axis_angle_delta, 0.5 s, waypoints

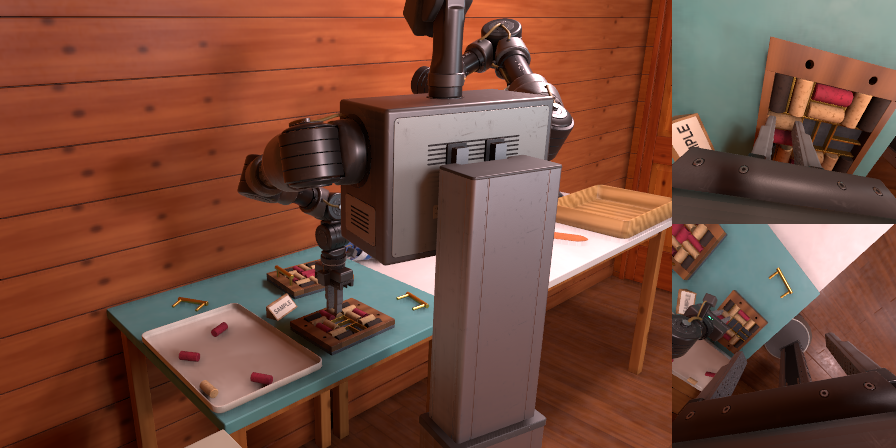R 377 -180 353, 0 0 -100, -27 -96 0, 110. L 471 36 44, 0 0 -100, -97 -25 0, 24. Base. Camera -851 641 766, 86 -40 -32, -43 -90 -1

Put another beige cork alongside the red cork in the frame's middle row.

right position: 0.3 0.0 -0.1; rotation: 0.12 0.99 0.00 0.2
left position: -0.5 1.3 1.5; rotation: -0.42 0.60 0.68 0.4; gripper: 5.6
base: 0.0 0.0 0.0
